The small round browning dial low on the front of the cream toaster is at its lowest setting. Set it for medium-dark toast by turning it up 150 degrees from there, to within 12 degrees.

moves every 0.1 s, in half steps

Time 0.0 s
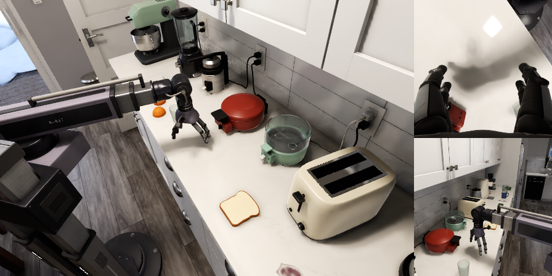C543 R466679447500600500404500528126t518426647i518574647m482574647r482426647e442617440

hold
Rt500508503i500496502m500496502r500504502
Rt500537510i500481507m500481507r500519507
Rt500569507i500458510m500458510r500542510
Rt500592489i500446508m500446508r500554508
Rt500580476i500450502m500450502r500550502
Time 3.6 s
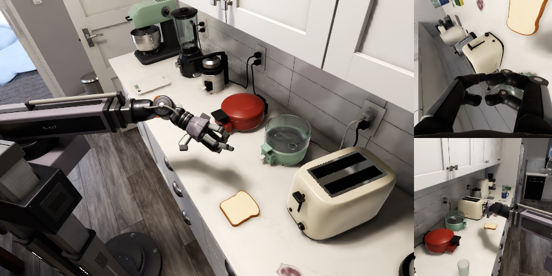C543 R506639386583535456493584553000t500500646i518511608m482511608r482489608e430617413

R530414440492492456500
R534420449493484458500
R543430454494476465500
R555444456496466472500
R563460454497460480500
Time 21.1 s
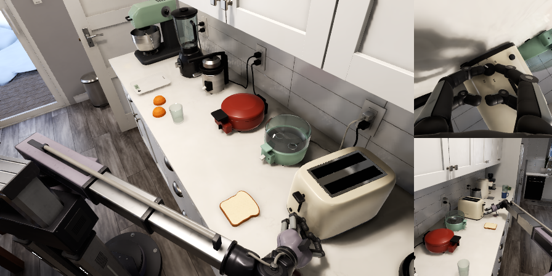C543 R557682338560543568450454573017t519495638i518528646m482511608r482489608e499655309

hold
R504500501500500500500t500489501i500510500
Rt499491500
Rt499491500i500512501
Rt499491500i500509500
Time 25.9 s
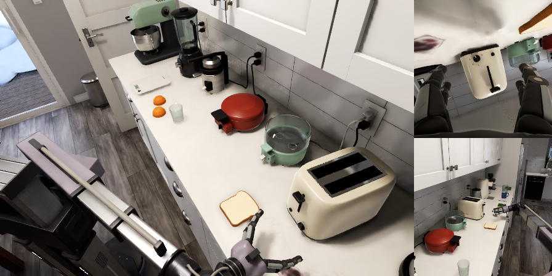C543 R531673328574529561445475580126t518426647i518574647m482574647r482426647e466655306

done
